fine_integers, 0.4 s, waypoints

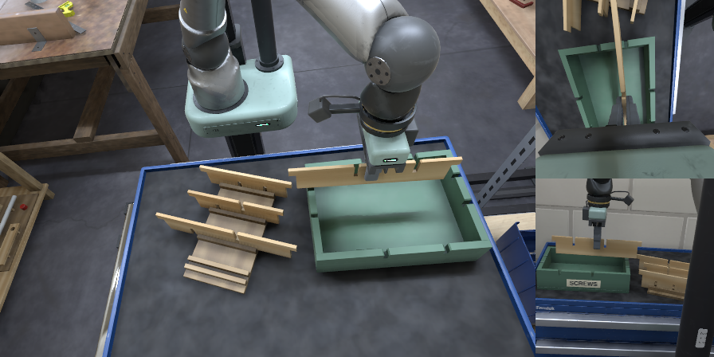R 487 312 127, 0 0 -100, -100 4 0, 5. Camera 790 181 596, -55 -7 -83, 5 99 -12
48693,31210,12670,21709,-22708,42,507

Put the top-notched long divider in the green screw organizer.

47451,34472,12270,22101,-22295,44,0
